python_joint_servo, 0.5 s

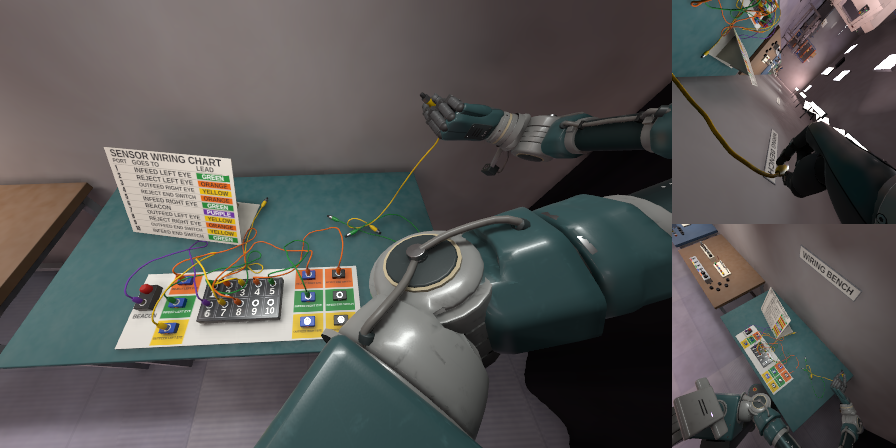R joints 55 139 -103 101 45 73 -47, 233 -595 441, 92 -39 11, 39 92 -1, 0, tips 1 39 122, 18 54 125, 7 45 63, -10 44 56, -22 41 51. Torso joints 855. Base. Head -53 55. Camera 92 -64 706, 35 -45 -82, -80 -61 0
arm.servo_j([0.956, 2.418, -1.789, 1.762, 0.783, 1.266, -0.828])
arm.gripper.move(0.000)
arm.move_thumb(0.001, 0.039, 0.122)
arm.move_index(0.018, 0.054, 0.125)
arm.move_middle(0.007, 0.045, 0.063)
arm.move_ring(-0.010, 0.044, 0.056)
arm.move_little(-0.022, 0.041, 0.051)
torso.move(0.855)
base.move(0.000, 0.000, 0.000)
head.move(-0.919, 0.957)

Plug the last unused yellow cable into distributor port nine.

arm.servo_j([1.103, 2.422, -1.610, 1.842, 0.945, 1.116, -0.999])
arm.move_thumb(0.014, 0.052, 0.119)
arm.move_index(0.019, 0.041, 0.120)
arm.move_middle(0.007, 0.045, 0.062)
arm.move_ring(-0.010, 0.043, 0.056)
arm.move_little(-0.022, 0.042, 0.052)
head.move(-0.919, 0.955)
